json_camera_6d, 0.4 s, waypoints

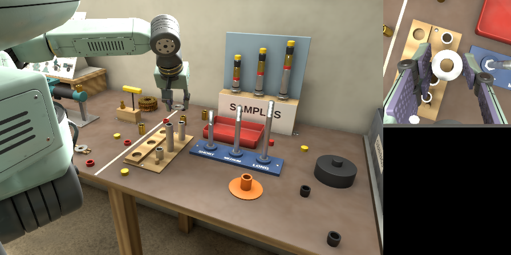R -42 -74 811, 7 54 84, 99 7 -13, 38. Base. Camera 1236, -1 -88 -47
{"arm": {"position": [-0.042, -0.074, 0.811], "rotation": [0.132, -0.840, 0.527, 0.989, 0.073, -0.132], "gripper": 0.038}, "base": [0.000, 0.000, 0.000]}

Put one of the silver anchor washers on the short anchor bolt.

{"arm": {"position": [0.058, -0.084, 0.792], "rotation": [0.373, -0.807, 0.459, 0.903, 0.201, -0.380], "gripper": 0.000}, "base": [0.000, 0.000, 0.000]}
